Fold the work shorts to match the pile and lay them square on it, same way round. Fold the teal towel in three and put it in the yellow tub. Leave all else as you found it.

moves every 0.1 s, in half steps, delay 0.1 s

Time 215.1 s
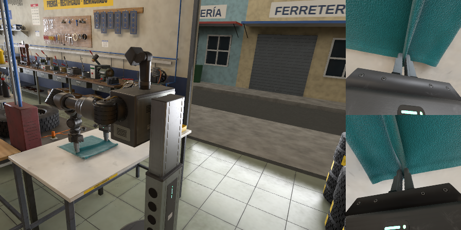C518 R378691640503600498415504553007e422585660 L344691586503600498585497447007e345584537

hold
R500500500500500500513 L500500500499500502513
hold
hold
R500500500
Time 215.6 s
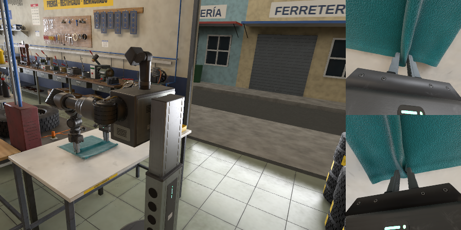C518 R378691641503600498415504553020e422585660 L344691586502600498585497447020e346584537

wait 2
R496496502500500500530 L498496503501500498530
R491492506 L491492506
R486484509502500501533 L486484509502498501530
R484474511502500504500 L486474509
R486462509502500504522 L486462509502500504504
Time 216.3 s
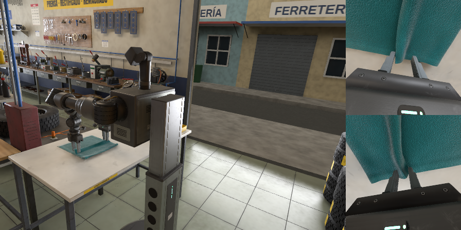C518 R376689642503600499415503553041e422583660 L342689587502600499585497447052e346583537

R488456509502500504500e503464502 L486456509502500504500
R486456509502500504500 L486456509504500505500
R483460510502500504500 L486460509502500504500
R479464512502500504500 L480464513502500504500
R476468515 L478468516
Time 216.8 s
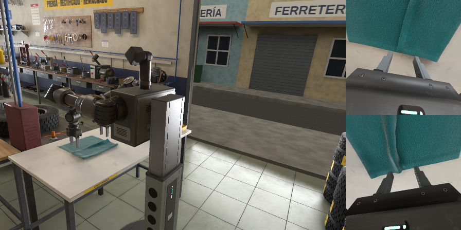C518 R372679644499600500415499553056e423576660 L338679589499600500585501447055e346576537

R474468518503500502500 L474468518502500504500
R472470521503500502500 L470468520
R472472521502500504500 L470472520502500504500
R472476521502500504500 L470476520503500502500
R474482518 L474482518
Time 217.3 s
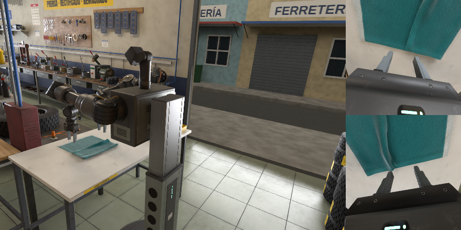C518 R366672648497600502415496553056e421572658 L332672594497600502585504447055e347573539

R478486516 L478486516502500501500
R486492509502500501500 L486492509500500503500
L494496505
R499498502
hold
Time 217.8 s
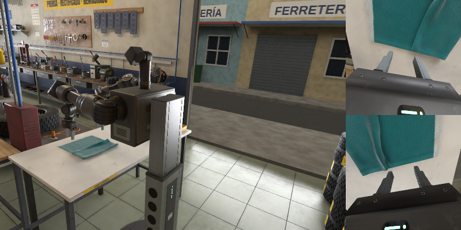C518 R362670651496600503415495552056e420572657 L328670596495600503585506447055e349573541

hold
hold
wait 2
L500498497
hold
hold
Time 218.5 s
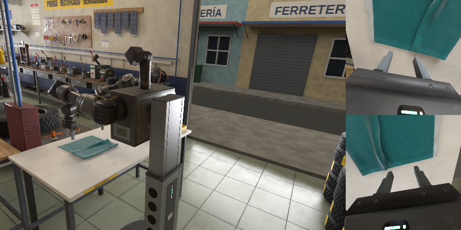C518 R362670651495600503415495553056e420572657 L328669596495600503585506447055e348572540

hold
B501500500
B509500500
B523500500
B538500502
B548500504
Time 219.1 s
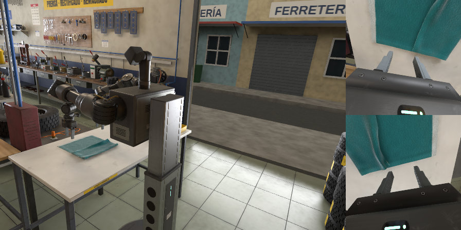C518 R359669654495600503416494553056e414572662 L325668599494600503584506447055e341572546

B550501505
B545501504
B532501502
B516500499
hold
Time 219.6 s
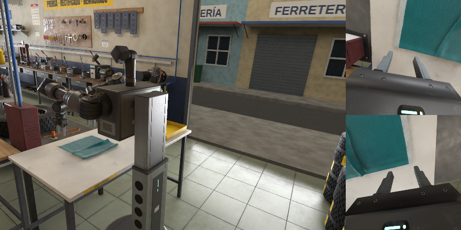C518 R337671666496600502415495552056e397572671 L303671611496600502585505448055e325572554

hold
hold
hold
hold
R490512507 L490512507
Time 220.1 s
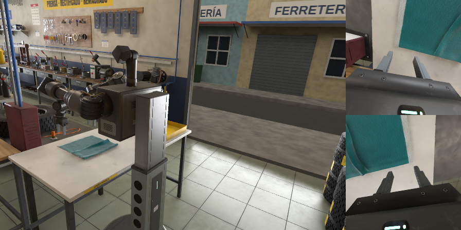C518 R340669664495600503415494552056e397572671 L306668609495600503585506448055e325572554

hold
hold
hold
hold
hold
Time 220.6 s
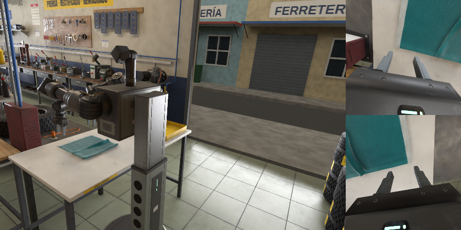C518 R340669665495600503415494552056e397572671 L306669610495600503585506447055e325573555

R498506503 L496506502
R500516500e500516500 L500516500e500516500
R501532498e500534500 L503532500e500534500
R501550498e498550499 L503550500e500550500
R500558500e498554499 L500558500e500554500
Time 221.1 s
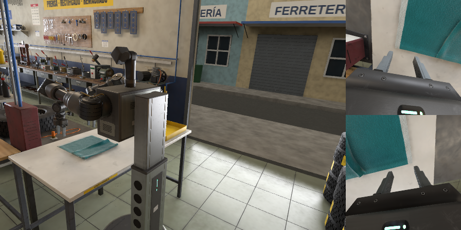C518 R339674665495600503415494552056e397577671 L305674610495600503585506447055e325578555

R499556502e500554500 L497556500e500554500
R500546500e502548501 L500546500e500548500
R501528498e502534501 L500528500e501534498
hold
hold
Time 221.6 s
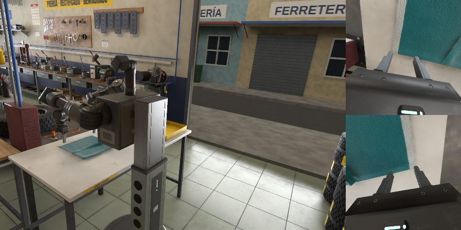C518 R339685665495600503415495552056e397587671 L305684610495600503585506447055e325588555

L501500498
hold
hold
R496504502 L498504503
R491508506498500499497 L494506505498500499497
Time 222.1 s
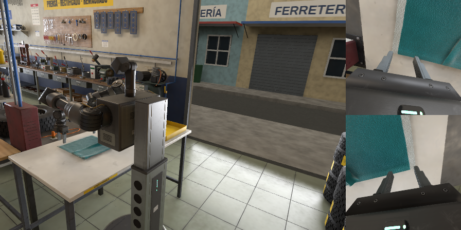C518 R339685665495600503415495552056e397587671 L305685610495600503585506447055e325588555

R488512509498500496500 L492512507498500496500
R486516509498500496500 L488516509498500496500
R486518509498500496500 L488520509498500496500
R487520508498500496497 L490520507498500496500
R491520506498500496500 L492520504498500496500
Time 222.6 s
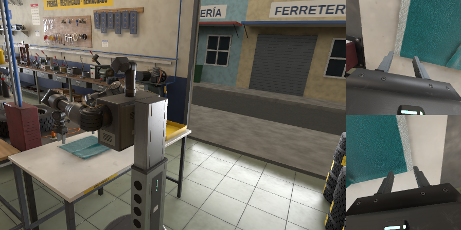C518 R336688667498600501415498553050e393591666 L303688612498600501585502447052e328592559

R494520505 L494520505498500496500e513534520
R495520504498500499500e493526490 L495522504498500499497e511534516
R495522504e494532495 L496522502e507534510
R496524502e495534494 L499522502
R497522500e494528495 L497520500500500500500
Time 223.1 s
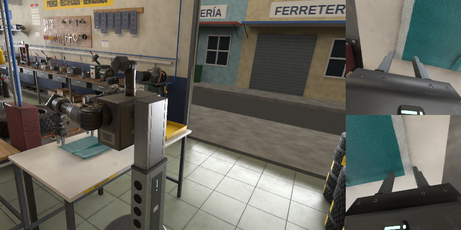C518 R335693668500600500415500553050e391598663 L301693613500600500585500447049e330600562

R498516499 L499516502
R500512500 L497512500
R500506500 L500506500
L500504500
hold
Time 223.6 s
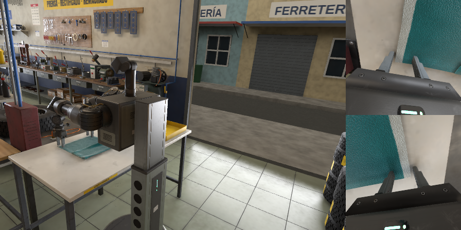C518 R334695668500600500415500553050e391600663 L301695613500600500585500447049e331602563

hold
R502508501498500493500 L498508499496500495500
R500508500494500491494 L500506500494500491494
hold
hold
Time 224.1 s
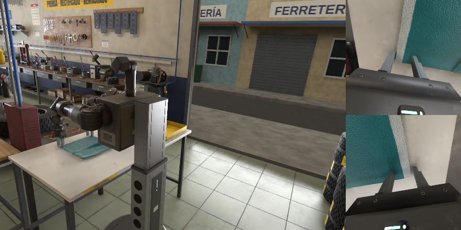C518 R334696668504600497415505553044e388603658 L301696613504600498585495447044e335605567

R499504502
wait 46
R499504502500500500494 L499504502500500500495
hold
L499504502500500500495
hold
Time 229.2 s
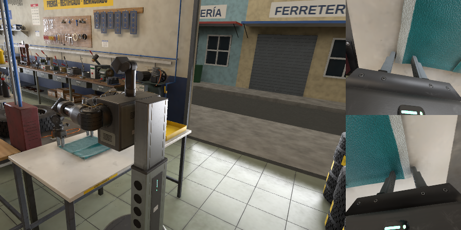C518 R334696668505600497415506553038e388603658 L301696613504600497585495447039e335605568

L499504502500500500497
hold
hold
hold
R500504500500500500494 L499504502500500500497
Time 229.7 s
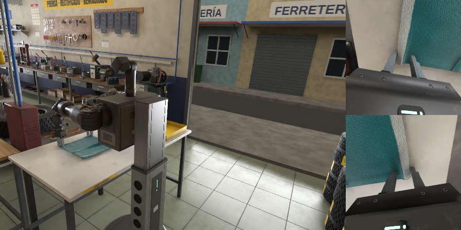C518 R334696668505600497415505553038e388603658 L301696613505600497585495447036e335605568

hold
hold
hold
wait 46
R499506502502500501495 L499504502500500500494
hold
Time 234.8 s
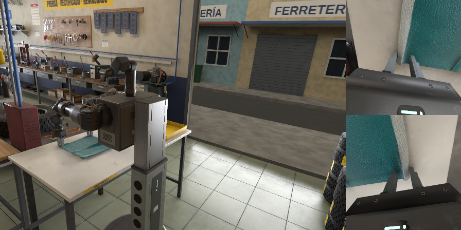C518 R334696668505600497415506553030e388603658 L301696613505600497585494447033e336605568

hold
hold
R497506500500500500494 L499504502500500500495
hold
R499506502 L499504502500500500497
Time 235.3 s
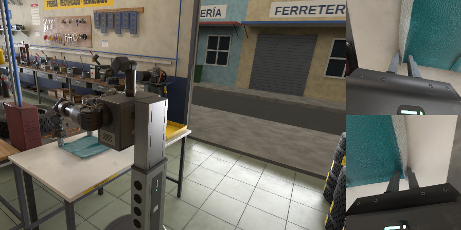C518 R334696668504600497415505553022e388603658 L301696613505600497585494447022e336605568

hold
R499506502500500500495 L499504502502500501497
hold
R499506502500500500497
hold
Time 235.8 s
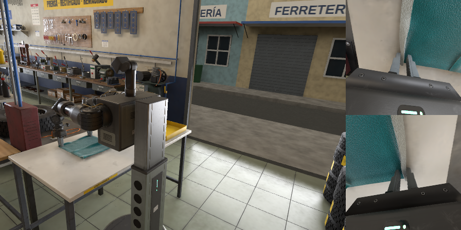C518 R334696668505600497415506553015e388603658 L301696613505600498585495447017e335605568

R499506502500500500496 L499504502500500500494
hold
R499506502500500500496 L498506499500500500496
hold
R500506500 L500506500
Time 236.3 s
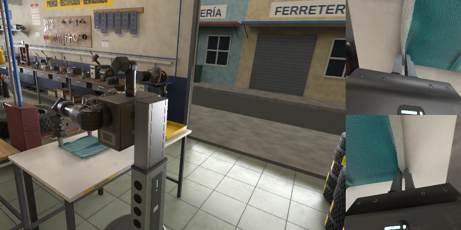C518 R334696668505600497415506553009e388603658 L301696613505600498585495447009e335605567

hold
hold
R500506500
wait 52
R503498500502500501500 L501498498499500502500
R504488498503500502500 L503486500500500503500
R508474496504500505500 L507474498502500504500
R512462494504500505495 L508462496504500505500
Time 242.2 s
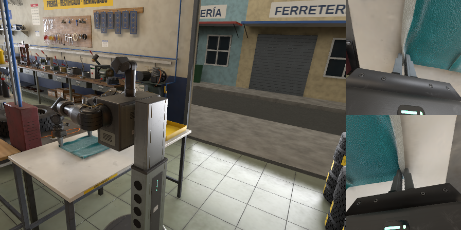C518 R335694668504600498415504553007e390600661 L301694613503600498585496447007e333602565

R514454491504500508500 L512456494505500506495
R516454489504498508500 L512454494504500508500
R516456489504500508500 L514456491504500508500
R516458489504500508500 L517458490506500509500
R518462489506500509500 L520460487507500508500
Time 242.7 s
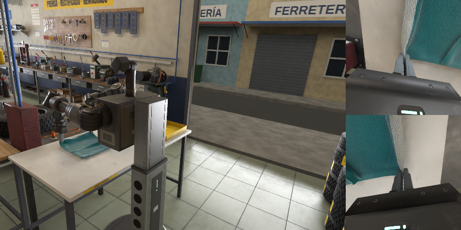C518 R338684666498600501415497553004e397590671 L304684612497600501585503447004e326591556

R521462488506500509500 L521462486507500508500
R524464485506500509500 L524464485506500509500
R524466485506500509500 L525468484507500510500
R528472483507500510500 L528472483507500510500
R528474483508500513500e531474526 L527474480508500513500
